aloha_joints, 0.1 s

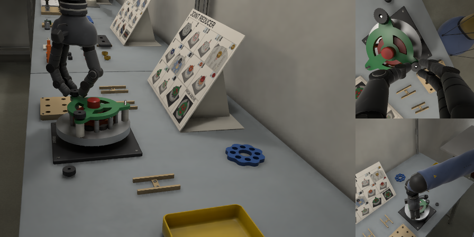R joints -1 132 17 135 -66 38 24, 472 -410 118, 0 0 -100, -59 81 0, 15, tips 0 -19 177, 15 19 178, -15 18 178. Torso joints 410. Base. Camera 140 -1259 450, 56 72 -41, 81 -58 8
[-0.016, 2.296, 0.300, 2.364, -1.148, 0.658, 0.426, 0.10, 0.000, -0.019, 0.177, 0.015, 0.019, 0.178, -0.015, 0.018, 0.178, 0.410, 0.000, 0.000, 0.000]

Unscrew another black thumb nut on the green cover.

[-0.016, 2.308, 0.292, 2.362, -1.133, 0.662, 0.009, 0.01, 0.000, -0.009, 0.172, 0.015, 0.010, 0.175, -0.015, 0.011, 0.175, 0.410, 0.000, 0.000, 0.000]
